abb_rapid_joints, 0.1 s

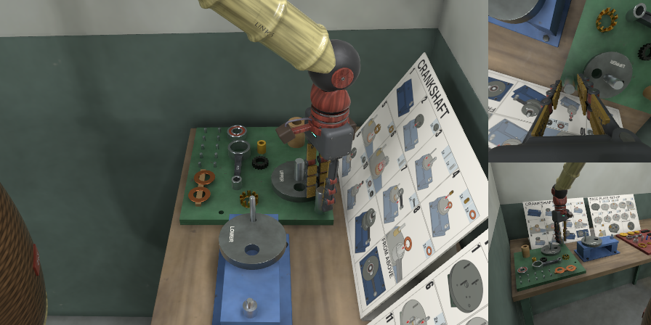R joints 6 46 22 64 0 49 -8, 751 -74 63, -1 0 -100, -3 100 0, 35. Torso joints 302. Camera 418 -713 743, 21 74 -64, 95 -31 -4
MoveAbsJ [5.9,45.7,21.7,63.8,-0.1,49.1,-7.6], vmax, fine, tool0;
g_MoveTo 35.1;
Set_torso [302.0];

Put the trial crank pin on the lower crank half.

MoveAbsJ [5.9,45.8,21.7,63.7,-0.1,49.1,-7.6], vmax, fine, tool0;
g_MoveTo 12.0;
